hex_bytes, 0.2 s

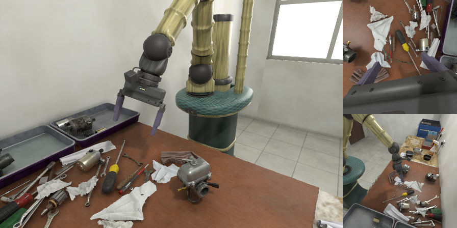R -114 267 532, -34 92 -22, -92 -28 26, 110. Camera 437, -1 41 91, 100 3 0

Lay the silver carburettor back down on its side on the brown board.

8476267977648B49AD000
